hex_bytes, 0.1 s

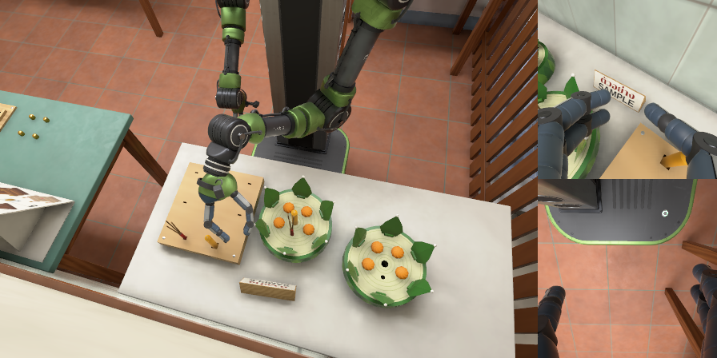R -210 1132 821, 0 100 1, -16 1 -99, 126, tips 0 -75 146, 12 74 147, -12 74 147. L -146 750 220, 30 56 -77, -94 3 -34, 35, tips 0 26 146, 12 -25 146, -12 -25 147. Base. Camera 1713, -8 90 43, 100 9 0

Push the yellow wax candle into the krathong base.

7FF7FC80080080080000080080080080080080080080080072C8B474C72688185EBA6800800800800800800800800800800800800
